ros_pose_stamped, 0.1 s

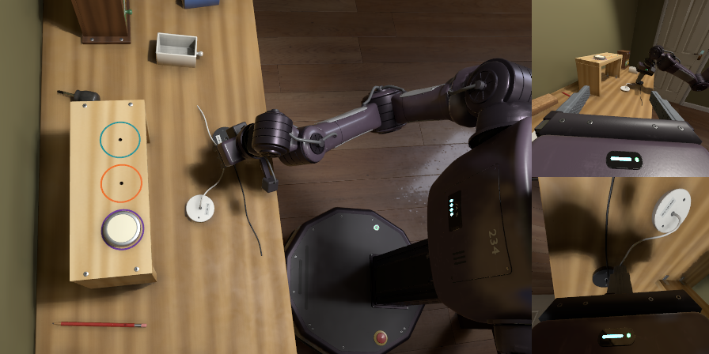R 515 -187 42, 33 -12 -93, 81 54 22, 0. L 429 271 192, 47 -88 -7, -88 -47 2, 110. Camera 574 163 988, -15 -31 -94, -99 -3 17
right_pose: {position: {x: 0.5152, y: -0.1872, z: 0.0420}, orientation: {x: 0.480, y: 0.859, z: 0.028, w: 0.179}}
right_gripper: {position: 0.0000}
left_pose: {position: {x: 0.4288, y: 0.2708, z: 0.1917}, orientation: {x: 0.630, y: -0.370, z: 0.582, w: 0.356}}
left_gripper: {position: 0.1100}

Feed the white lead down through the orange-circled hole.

right_pose: {position: {x: 0.5173, y: -0.1875, z: 0.0423}, orientation: {x: 0.481, y: 0.858, z: 0.025, w: 0.177}}
left_pose: {position: {x: 0.4284, y: 0.2707, z: 0.1919}, orientation: {x: 0.630, y: -0.371, z: 0.582, w: 0.356}}
